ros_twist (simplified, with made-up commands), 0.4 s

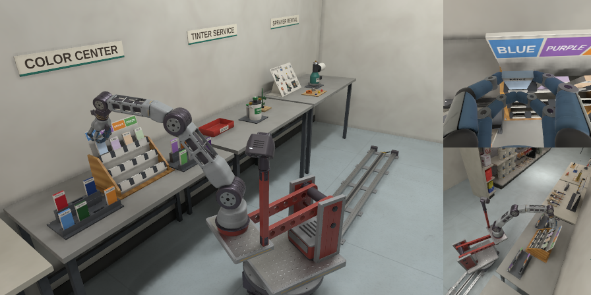R 828 -492 282, 20 -42 -88, -90 -44 0, 43, tips 18 -28 146, 18 31 146, -18 4 140, -18 -6 140. Base. Camera 873 1214 903, -36 -84 -41, -91 42 -6

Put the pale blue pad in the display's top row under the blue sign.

twist: {linear: {x: -0.007, y: 0.015, z: -0.063}, angular: {x: 0.01, y: 0.01, z: 0.01}}
gripper: {position: 0.028}
thumb: {thumb_x: 0.000, thumb_y: 0.000, thumb_z: 0.000}
index: {index_x: 0.000, index_y: 0.000, index_z: 0.000}
middle: {middle_x: 0.000, middle_y: 0.000, middle_z: 0.000}
ring: {ring_x: 0.000, ring_y: 0.000, ring_z: 0.000}
cmd_vel: {linear: {x: 0.000, y: 0.000}, angular: {z: 0.000}}
